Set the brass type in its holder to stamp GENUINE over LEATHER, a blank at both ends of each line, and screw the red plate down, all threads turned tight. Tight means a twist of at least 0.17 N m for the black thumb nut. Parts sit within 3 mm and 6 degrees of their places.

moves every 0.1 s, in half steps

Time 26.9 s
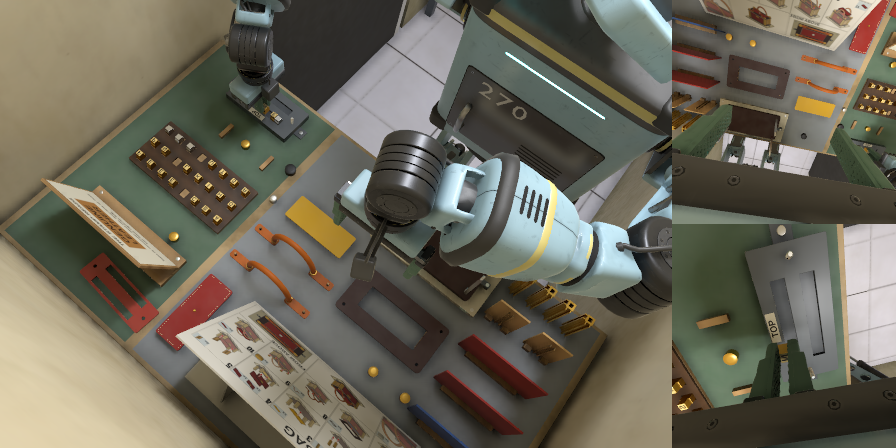C569 R486767423506600508564490576010e498671482 L530683312500600500422500563110e602647295

R511522505
R502516501
R500506500
hold
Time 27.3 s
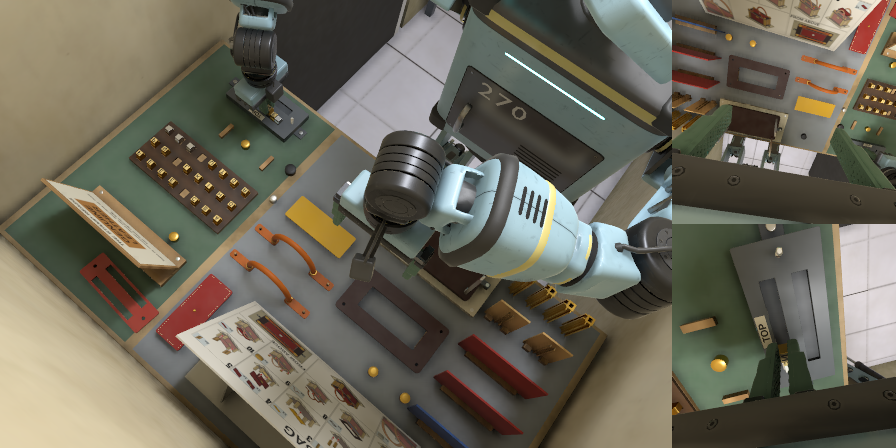C569 R487770424507599508564490576010e497671481 L529683312500600500422500563110e602647295

hold
R501504498
R501508498
R500508500
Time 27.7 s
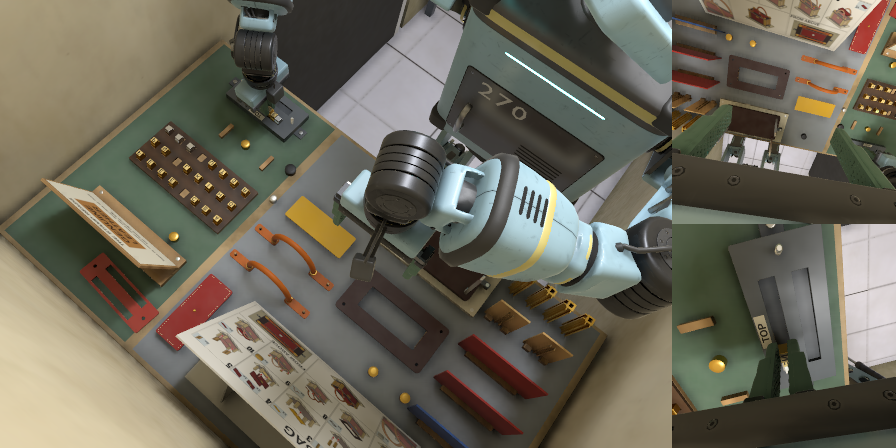C569 R488771423507599508564490576010e497672481 L529683312500600500422500563110e602647295

R500506500
R499504498
R497504497
R498506499496500505500
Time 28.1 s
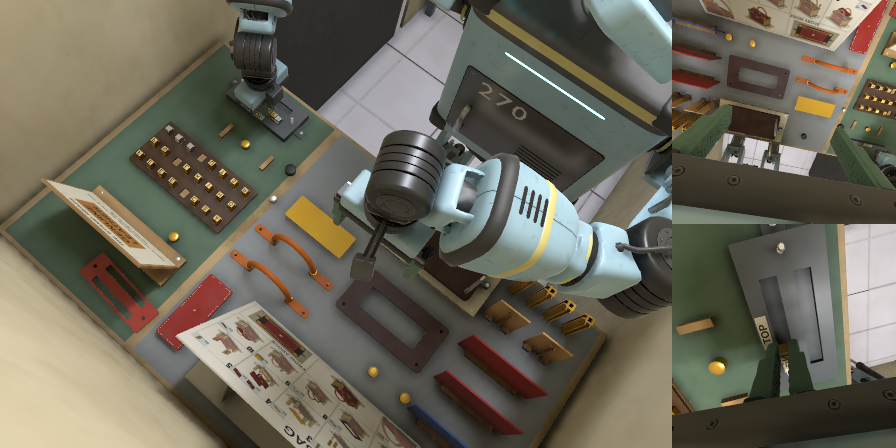C569 R487773423507599508564490576010e496673480 L529683312500600500422500563110e602647295

R502506501491500508500
R502504501489502509500
R504502501491502508500
R502502501495500505500
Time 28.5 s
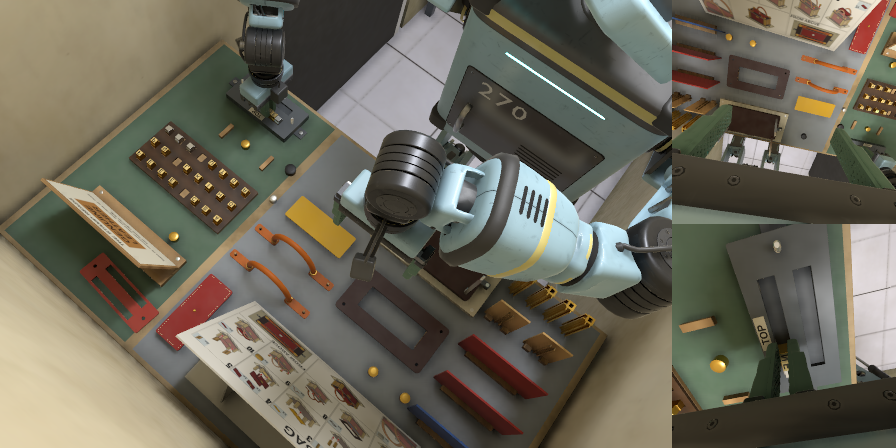C569 R488773423500600501565500576010e498670482 L529683312500600500422500563110e602647295

R500500500
hold
hold
R500500500500500500512
hold
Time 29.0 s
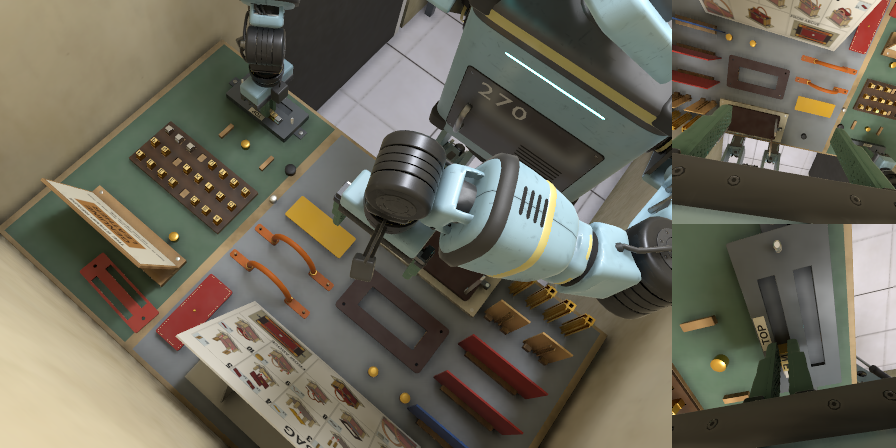C569 R488773423500600500565500576012e498670482 L529683312500600500422500563110e602647295

hold
hold
R500492500e506500508
R500478500e509494511
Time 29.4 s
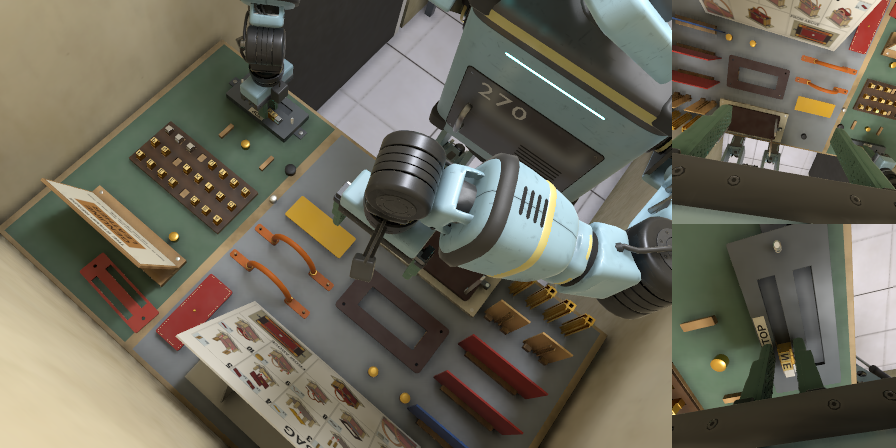C569 R488773423500600500565500576022e499670483 L529683312500600500422500563110e602647295

R493472488e503498503
R478478467
R462488443
R450492428
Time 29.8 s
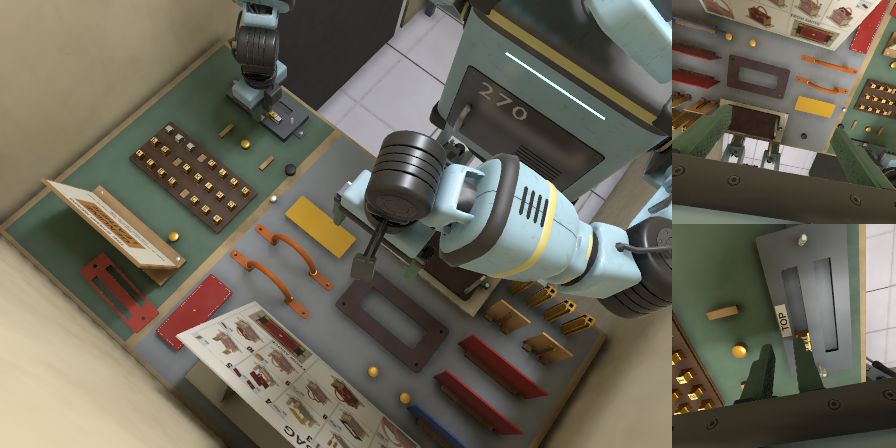C569 R483768416500600500565500576022e497673481 L530683312500600500422500563110e602647295

R446498420
R444500420
R444498420
R446498420
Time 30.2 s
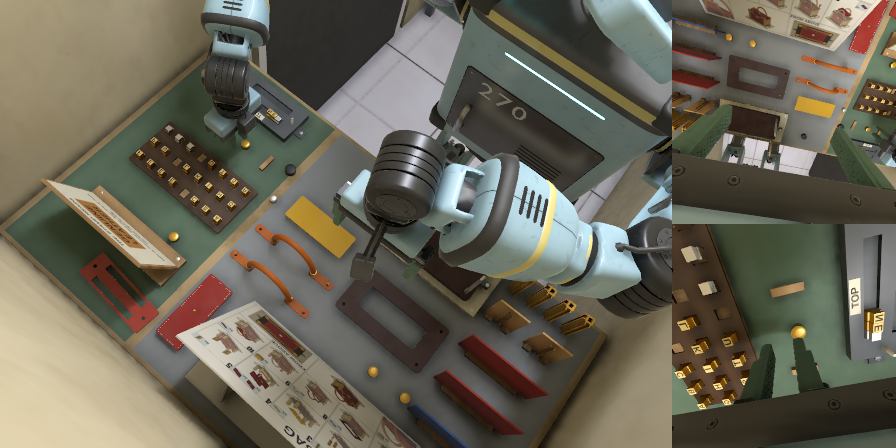C569 R471768398500600500565500576022e489683467 L529683312500600500422500563110e602647295

R446500420500500500500e473530428
R447500423
R455502433
R468508451
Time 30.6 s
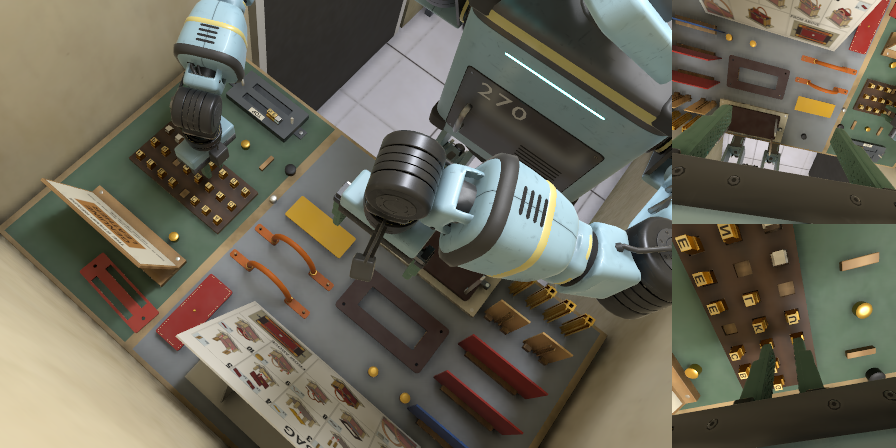C569 R460768382500600501565499576022e484689451 L529683312500600500422500563110e602647295

R481514472
R491520489
R497520497
hold
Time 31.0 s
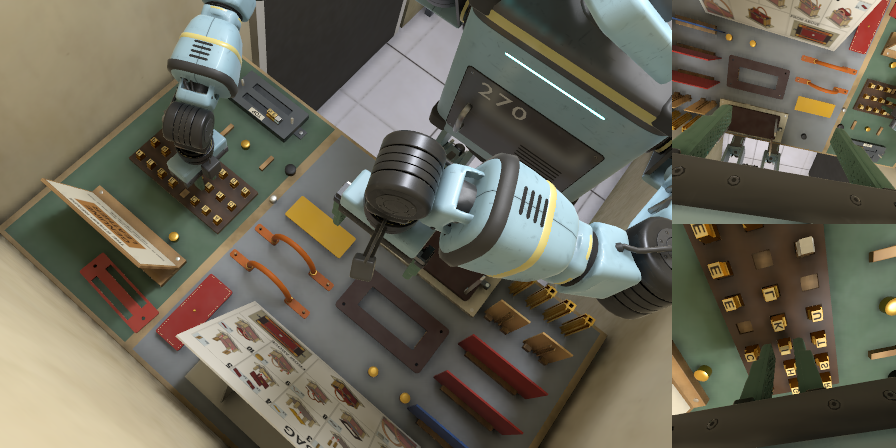C569 R457772378500600501565500576022e483692446 L529683312500600500422500563110e602647295

hold
hold
R500508500
R500516500
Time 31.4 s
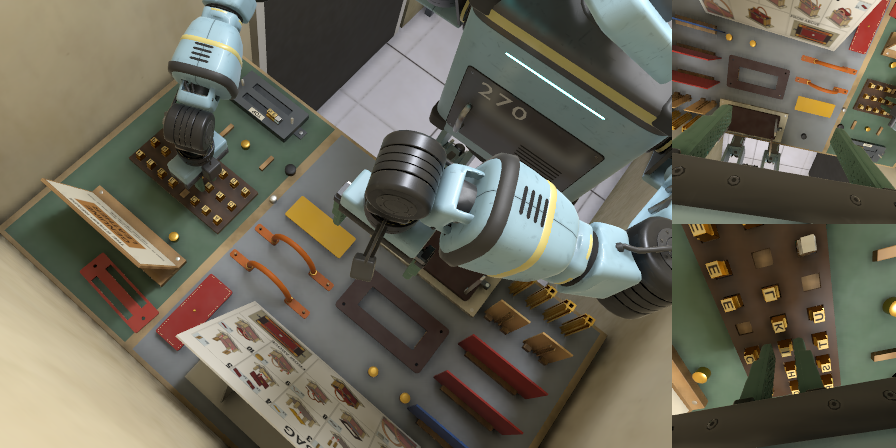C569 R457773378500600500565500576022e483692446 L529683312500600500422500563110e602647295

R500518500
R500514500
R500508500
hold
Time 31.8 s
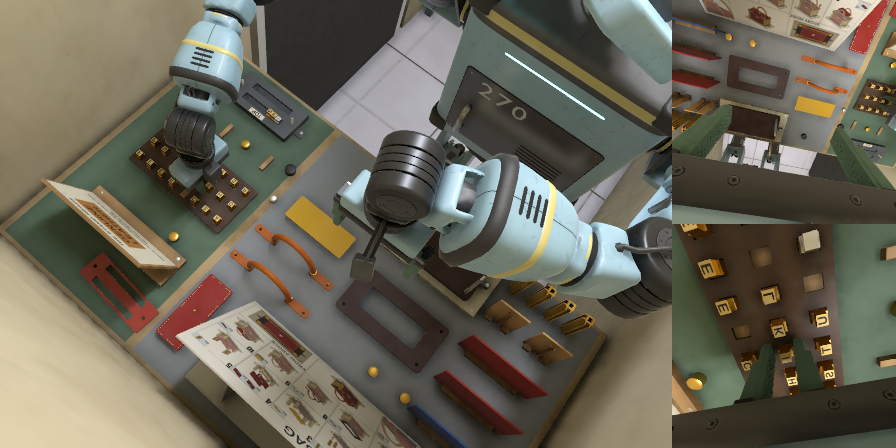C569 R457776378500600500565500576022e483694445 L529683312500600500422500563110e602647295

hold
R500500500498500499478
hold
R500500500500500500500
hold
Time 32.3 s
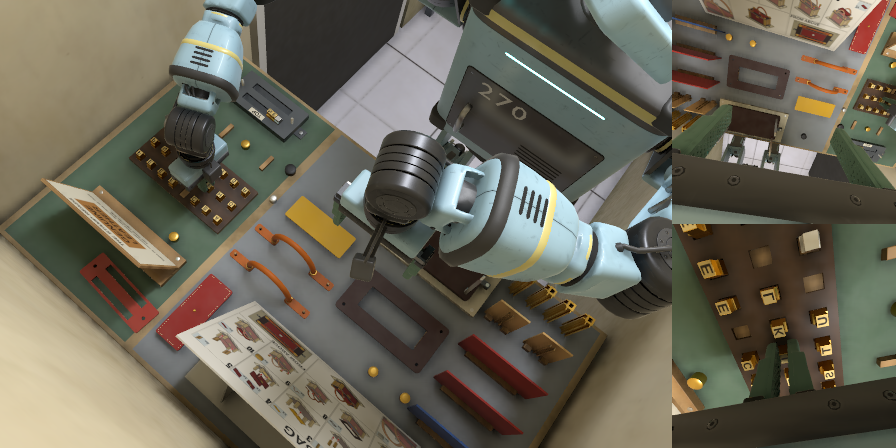C569 R457776378500600500565500576010e483694445 L529683312500600500422500563110e602647295

R500498500
R500484500
R501468502
R509460513
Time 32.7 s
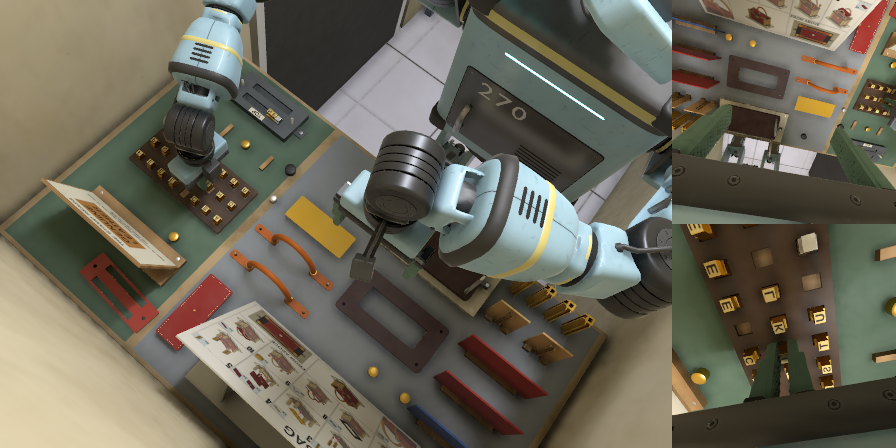C569 R457772378500600500565500576010e483692446 L529683312500600500422500563110e602647295

R517460528502500499500
R531474552503500497500
R543492575503500497500
R551500590505500497500
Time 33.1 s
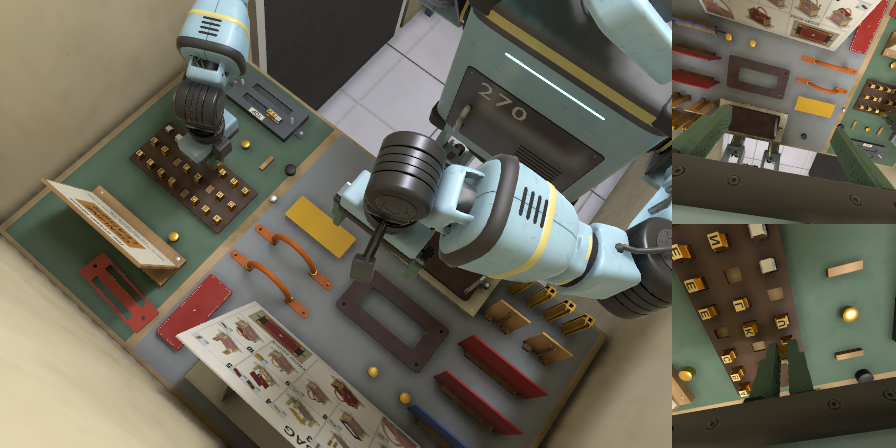C569 R463767389501600501565498576010e485687458 L529683312500600501422500563110e602647295

R553500590505500495500
R553500590505500495500
R553500590505500495500
R551500590504500495500
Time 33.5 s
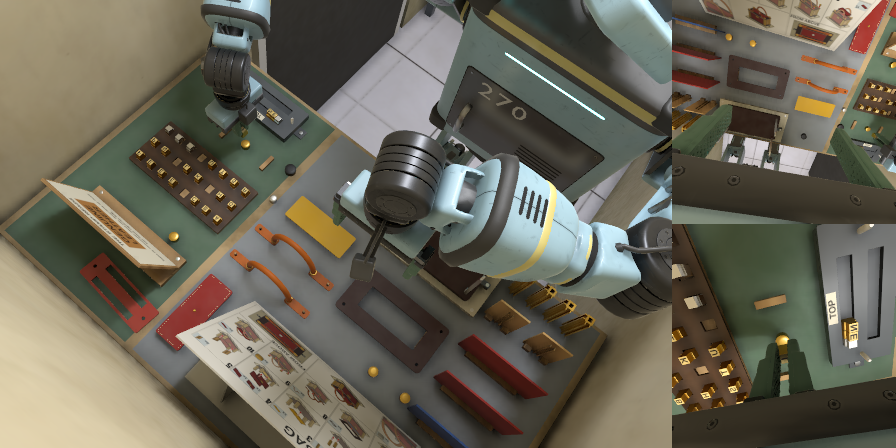C569 R475767409504600505565493576010e492678473 L529683312500600500422500563110e602647295

R549500585504500495500
R541504568505500497500
R528508548503500497500
R516516525
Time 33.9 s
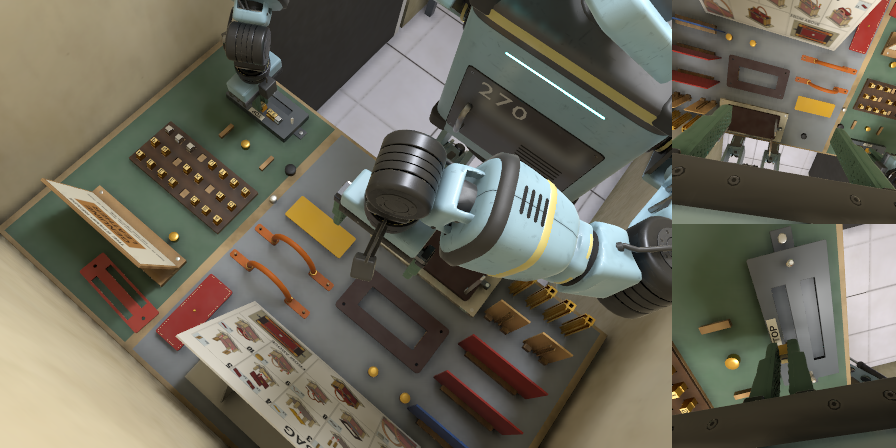C569 R484767424506600508564490576010e498670482 L530683312500600500422500563110e602647295

R505524510
R499516502502500501500
R500504500
hold
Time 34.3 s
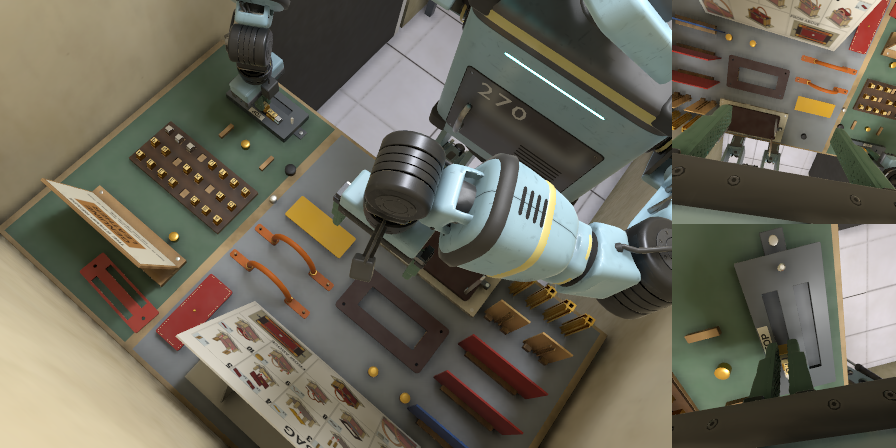C569 R485770426507599508564489576010e498671482 L529683312500600500422500563110e602647295

hold
R501504498
R501508498
R501508498
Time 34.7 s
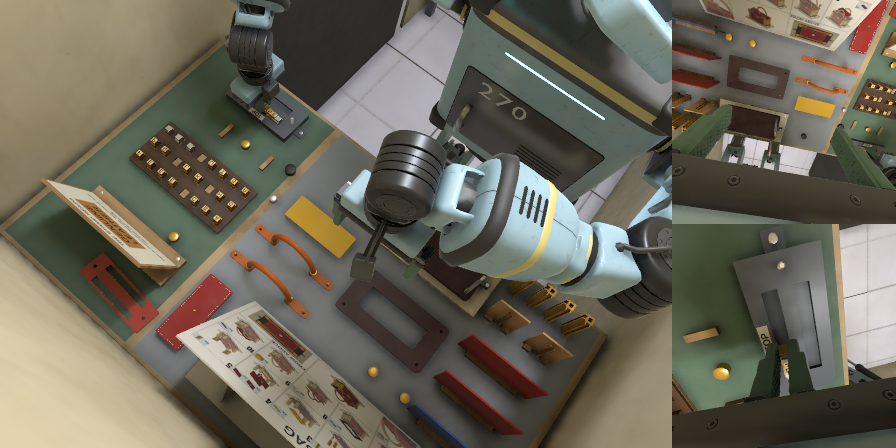C569 R485771425507599508564489576010e497671481 L529683312500600500422500563110e602647295

R501506498
R499506498
R499504498498500501500
R500504500495500505500
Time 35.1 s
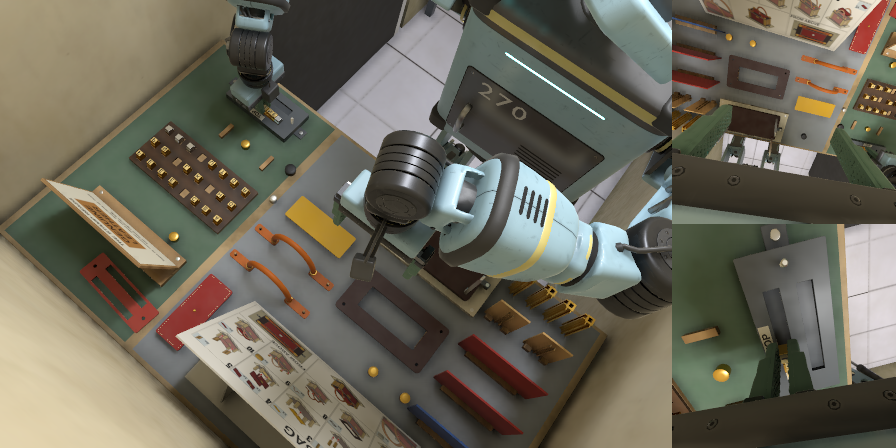C569 R485772425507599508564490576010e497672481 L529683312500600500422500563110e602647295

R501506502491500508500
R502506501490500507500
R502502501491500508500
R502500501495500505500
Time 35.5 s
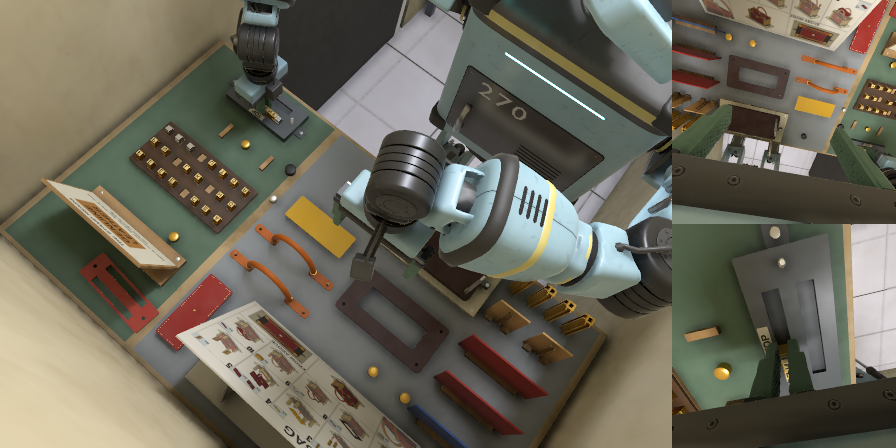C569 R486773425501600501565499576010e499670483 L529683312500600500422500563110e602647295

R502500501
hold
hold
R500500500500500500512
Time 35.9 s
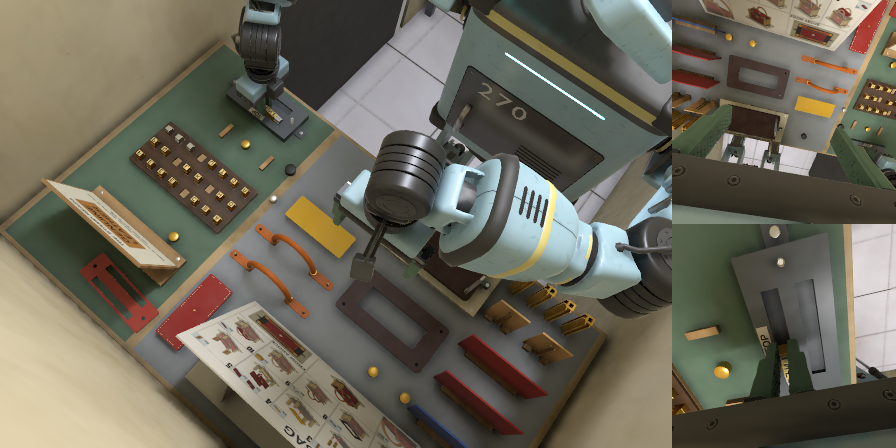C569 R486773425500600500565500576010e499669483 L529683312500600500422500563110e602647295

hold
hold
hold
hold
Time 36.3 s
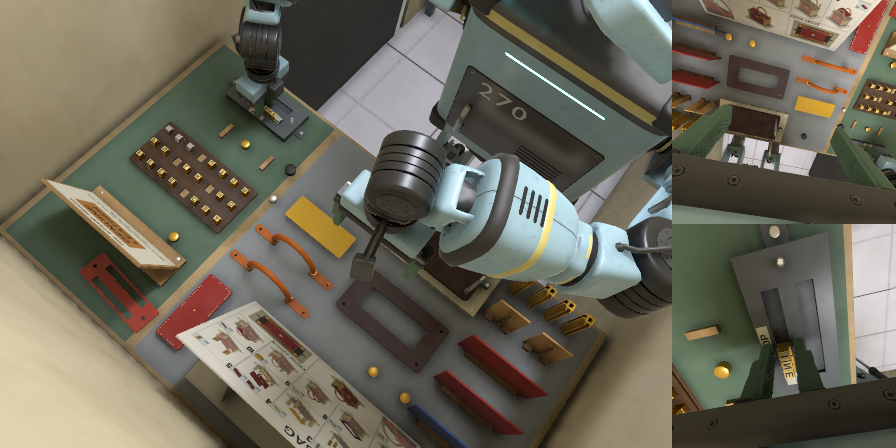C569 R486773425500600500565500576022e499669483 L529683312500600500422500563110e602647295

R500492500e506500508
R498478499e509494511
R487472486e502502501
R474478468
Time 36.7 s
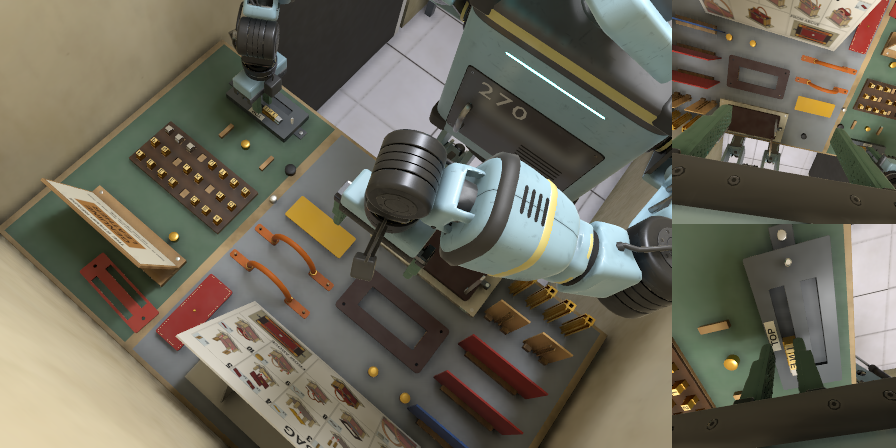C569 R484769423500600500565500576022e500669484 L530683312500600500422500563110e602647295

R457488446
R443494430
R437498424
R437500424
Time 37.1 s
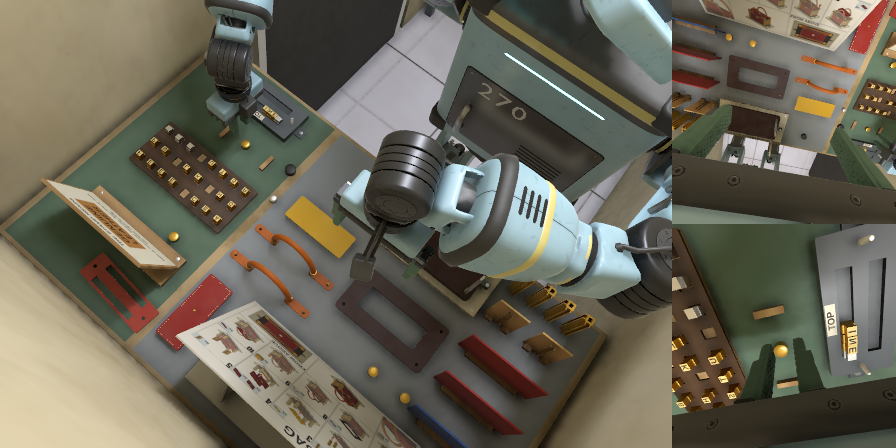C569 R471768408500600500565500576022e493677475 L529683312500600500422500563110e602647295

R438498424
R442498427
R451502438
R465510457
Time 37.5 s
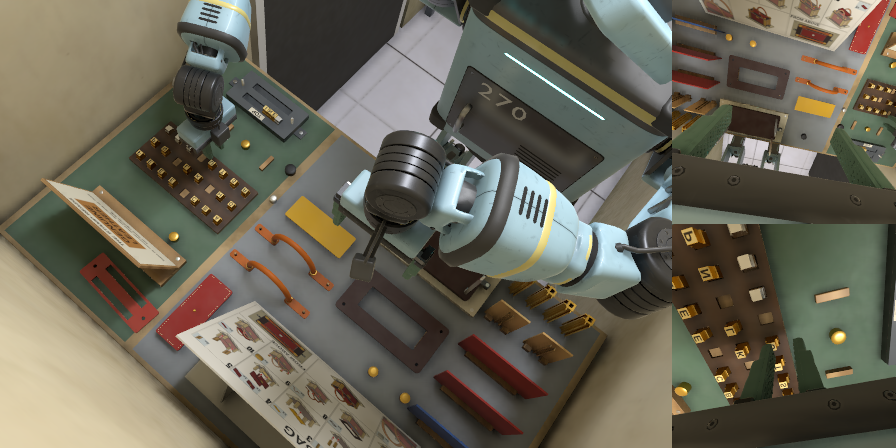C569 R460768393500600500565499576022e486685461 L529683312500600500422500563110e602647295

R480518476
R492522491
R498518499
R500510500
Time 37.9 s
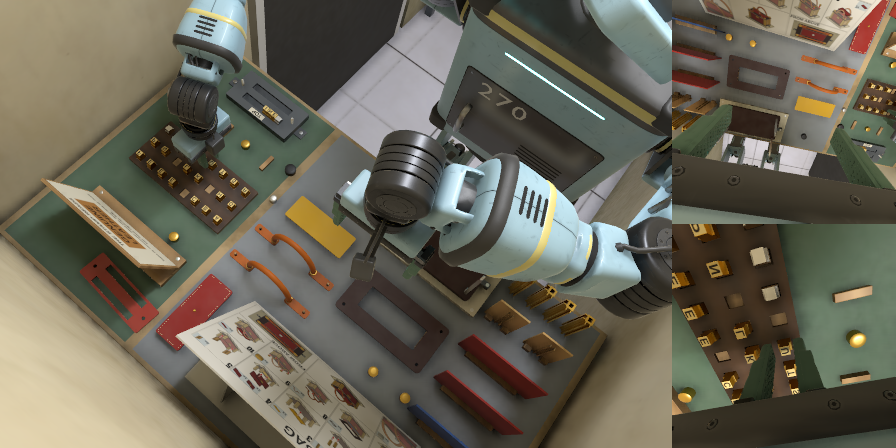C569 R458772391500600500565500576022e485688457 L529683312500600500422500563110e602647295

R500502500
hold
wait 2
R500506500
R500512500
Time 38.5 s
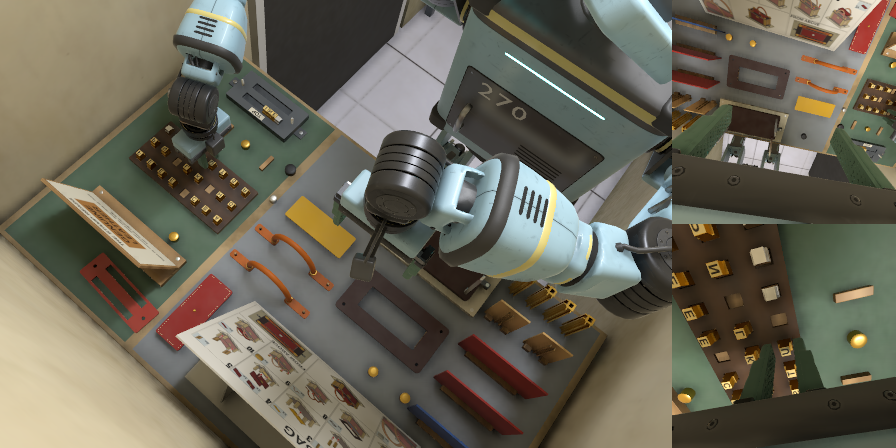C569 R458773391500600500565500576022e485689457 L529683312500600500422500563110e602647295

R500516500
R498512499
R500506500
R500502500
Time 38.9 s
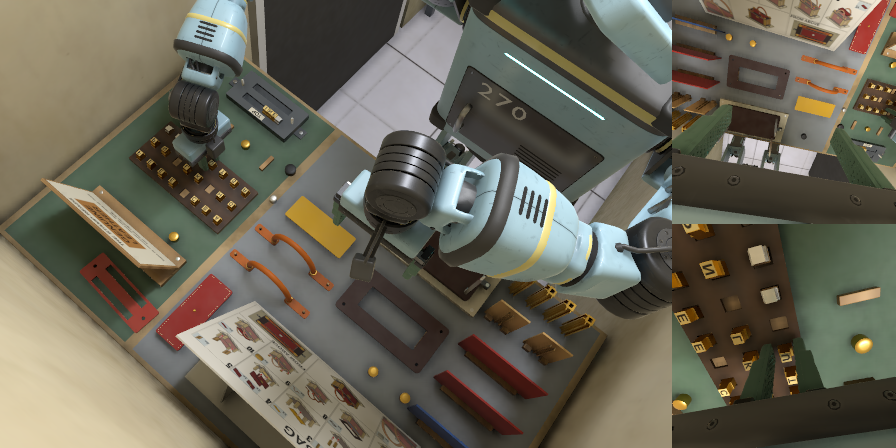C569 R458775391500600500565500576022e485690456 L529683312500600500422500563110e602647295

hold
R500500500500500500478
hold
hold
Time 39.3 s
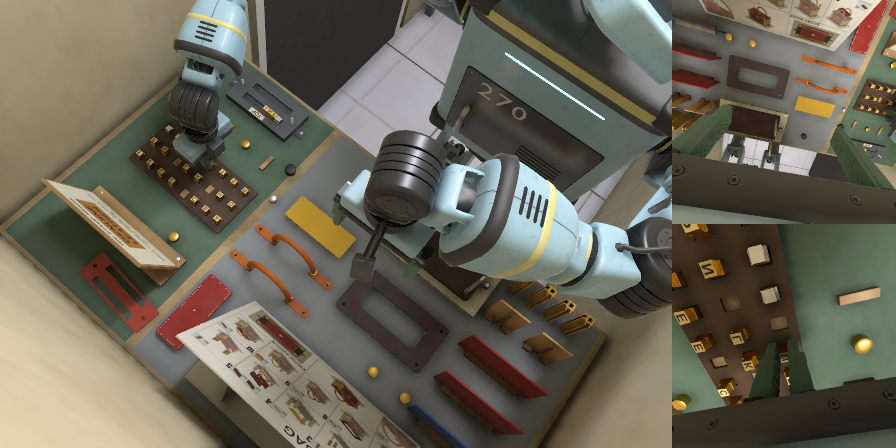C569 R458775391500600500565500576010e485690456 L529683312500600500422500563110e602647295

hold
R500498500
R500486500
R501470502
R509462513
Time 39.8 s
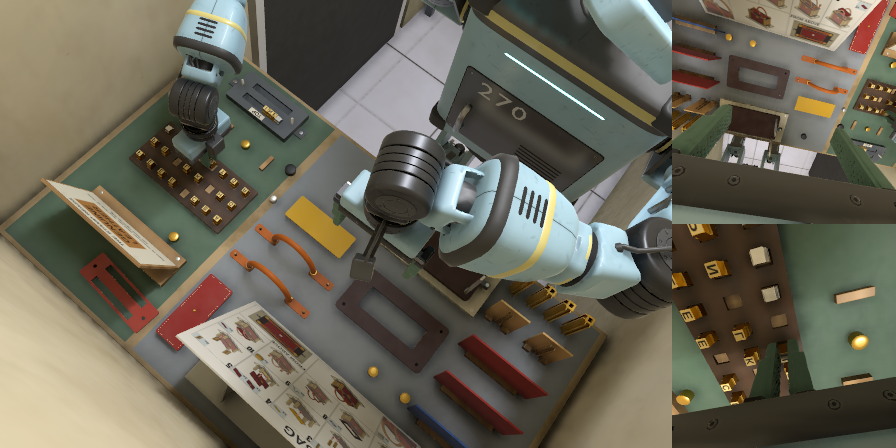C569 R458772391500600500565500576010e485689457 L529683312500600500422500563110e602647295

R519462528501500498500
R537476552503500497500
R552490573505500495500
R559498583505500495500
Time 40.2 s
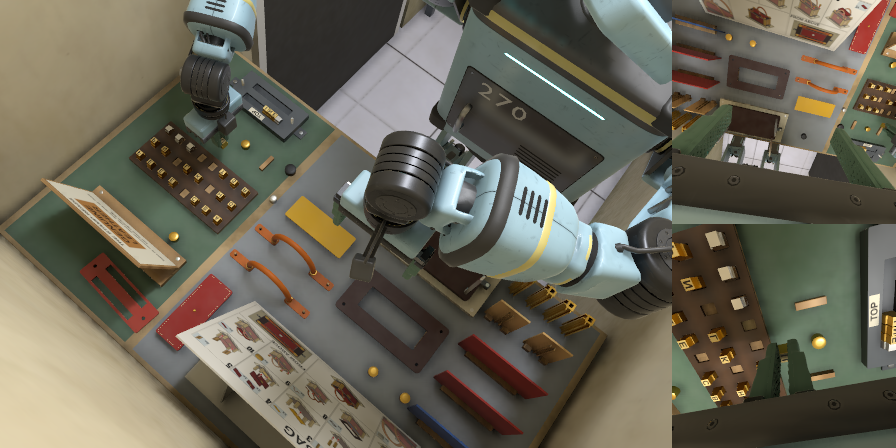C569 R465767402501600502565497576010e489682468 L529683312500600500422500563110e602647295

R559500585506500493500
R559500585506500493500
R556500582505500495500
R546504565505500497500
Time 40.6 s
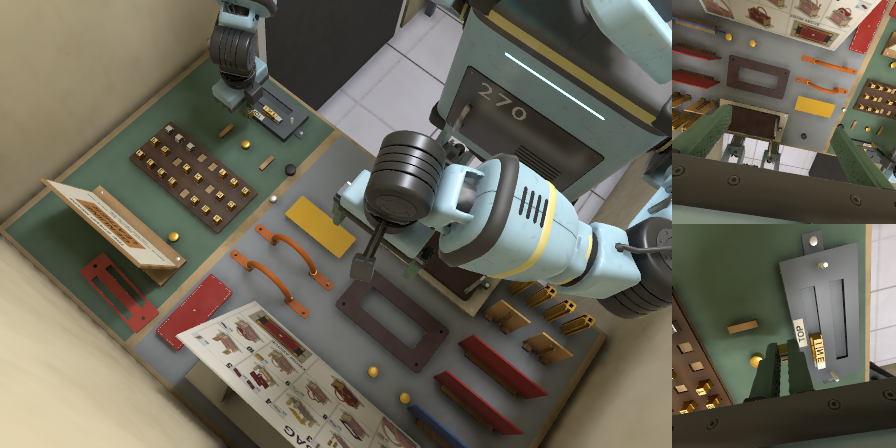C569 R478766421505600506564492576010e496672480 L529683312500600500422500563110e602647295

R533508545503500497500e520482524
R518518526503500497500
R504522509
R501518502
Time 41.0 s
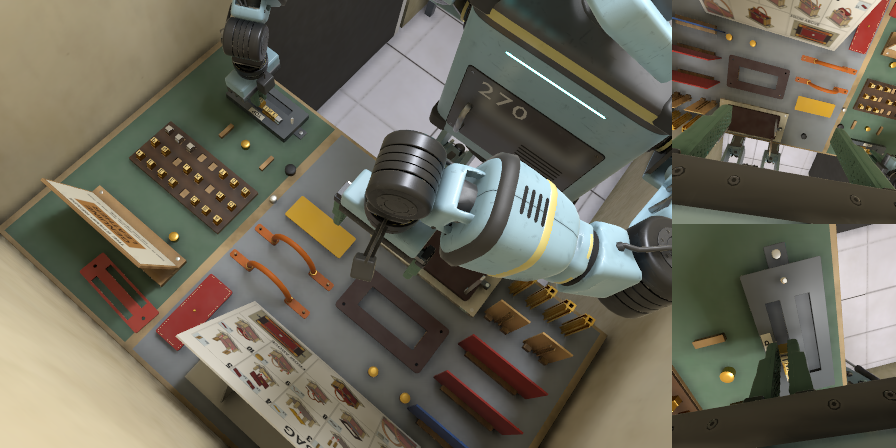C569 R483770427507599508564489576010e498670483 L530683312500600500422500563110e602647295

hold
hold
hold
R500502500
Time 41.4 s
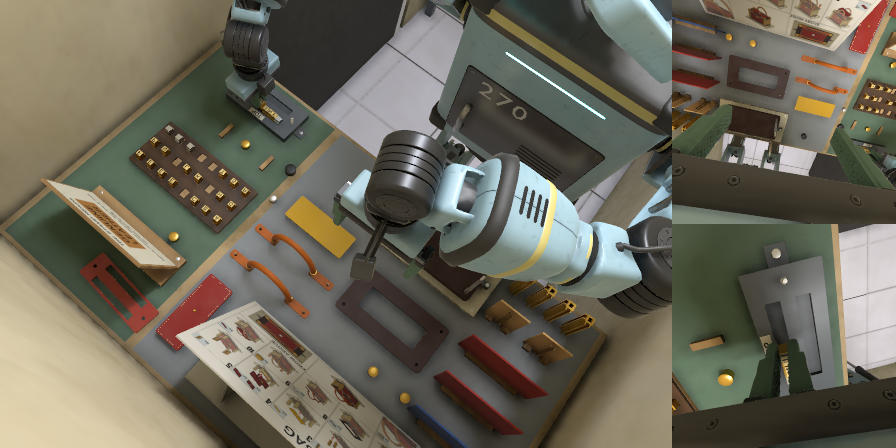C569 R483770427507599508564489576010e498671483 L530683312500600500422500563110e602647295

R501506498
R501508498
R500506500
R498504499
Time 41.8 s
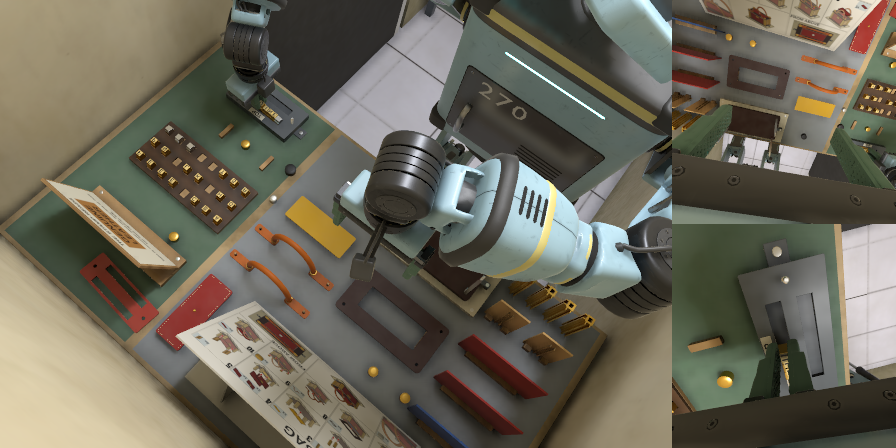C569 R483772427507599508564489576010e498671482 L529683312500600500422500563110e602647295

R499504498498500501500
R501506498495500505500
R502506501491500508500
R502504501490500507500
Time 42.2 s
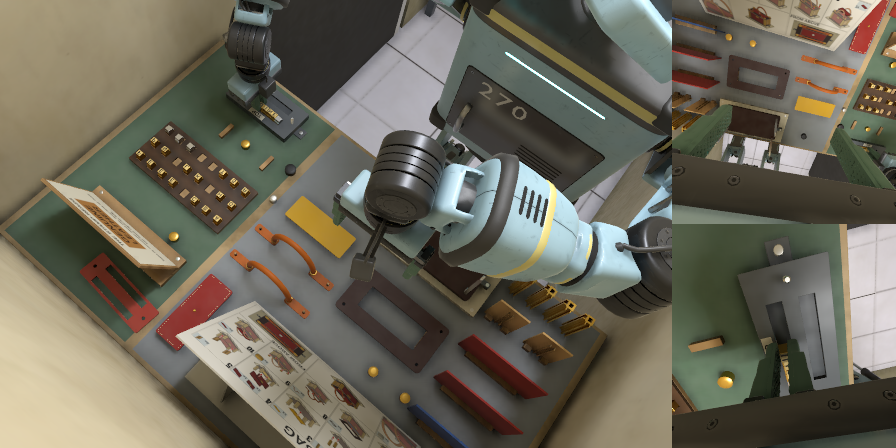C569 R483773427503600504565494576010e499670483 L529683312500600500422500563110e602647295

R502502501491500508500
R502500501495500505500
hold
hold
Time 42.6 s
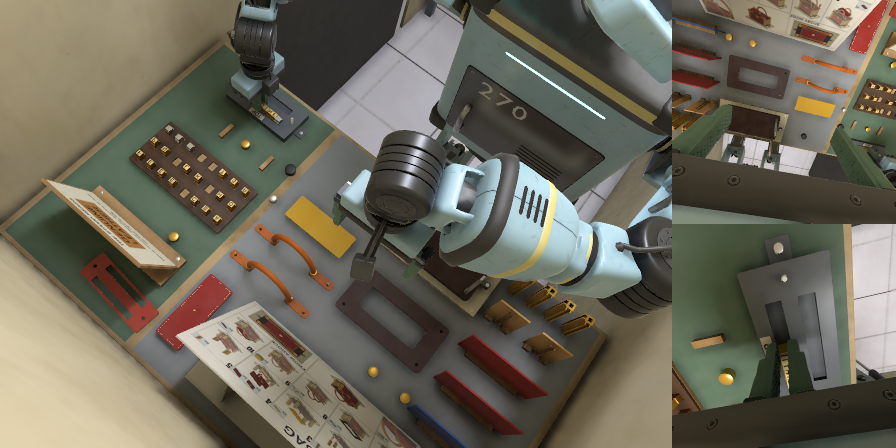C569 R483773427500600500565500576010e500669484 L529683312500600500422500563110e602647295

hold
R500500500500500500512
hold
hold
hold
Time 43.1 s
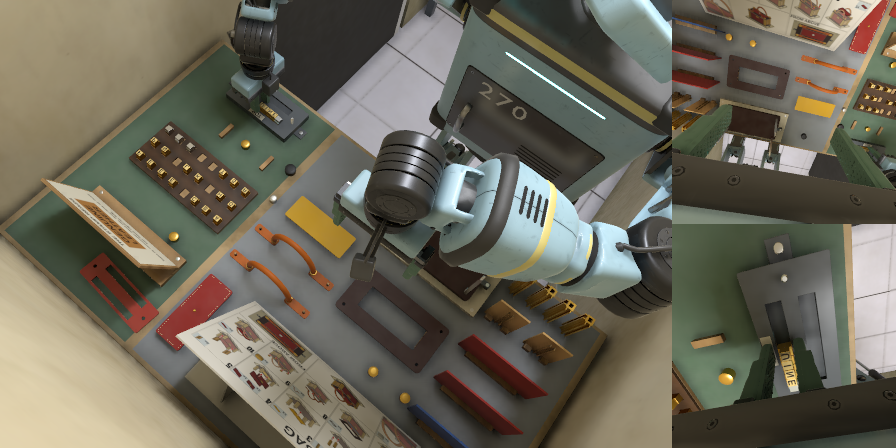C569 R484773427500600500565500576022e500669484 L529683312500600500422500563110e602647295

R499492502
R498478499
R484472491
R461478476
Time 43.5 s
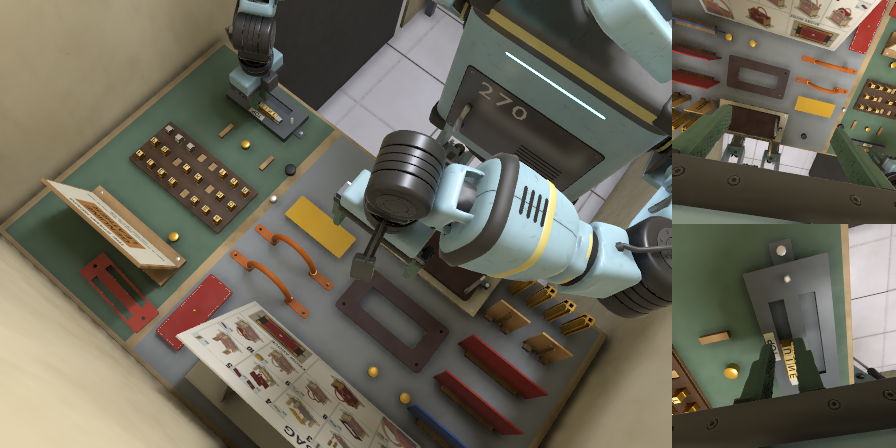C569 R482769427500600500565500576022e501668485 L530683312500600500422500563110e602647295

R436486463
R419494454
R412498450
R410500449
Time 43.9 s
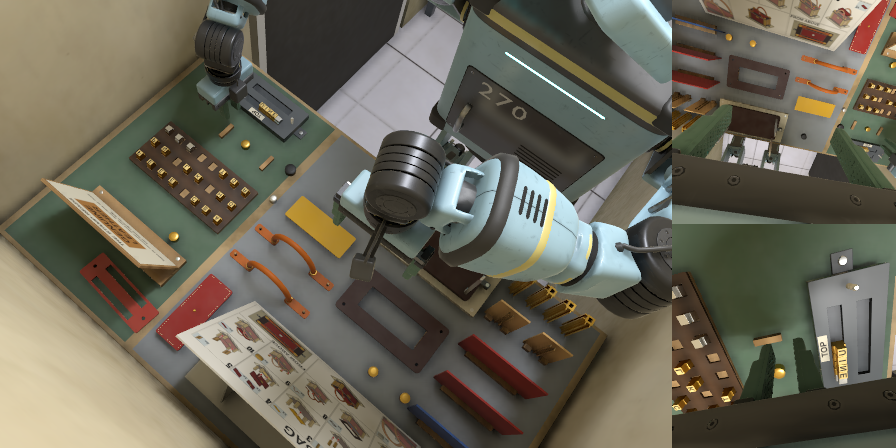C569 R465768417500600500565500576022e495675478 L529683312500600500422500563110e602647295

R410500449
R410498449
R412500450
R414500451e471528427
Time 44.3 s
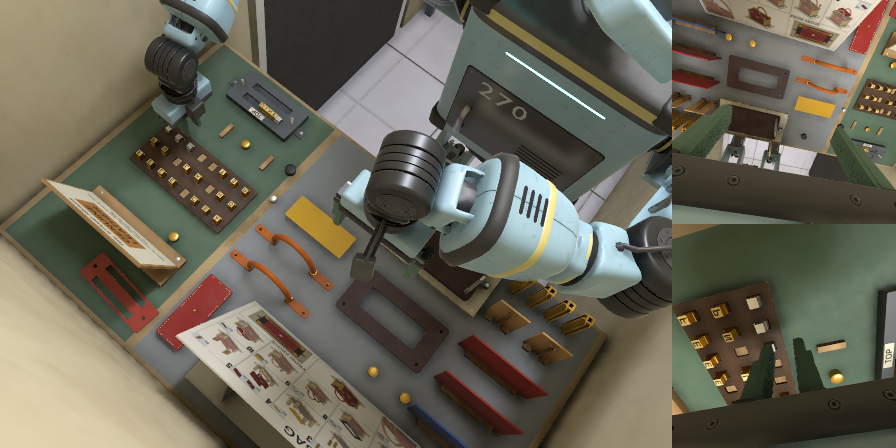C569 R446768406501600500565499576022e487684464 L529683312500600500422500563110e602647295

R427502458
R446506470
R468514482499500502500
R485522494
